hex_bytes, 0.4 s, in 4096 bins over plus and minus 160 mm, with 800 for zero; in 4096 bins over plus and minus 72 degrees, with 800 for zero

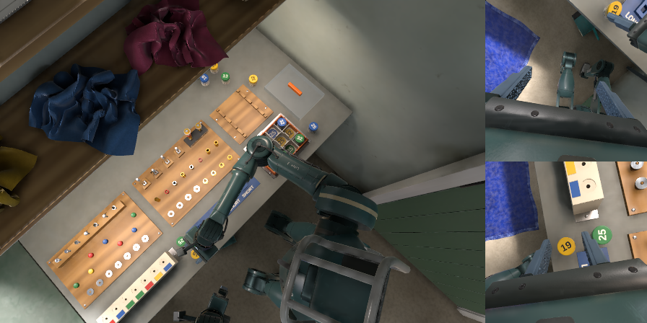R -181 1157 -68, -38 84 -38, -71 -1 70, 52. L -83 1008 -216, 0 100 0, 38 0 93, 110. Base. Camera 1239, 0 97 23, 100 0 0

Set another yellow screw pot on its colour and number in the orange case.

73C7C38EF80880A807976800800800800800800000800800800
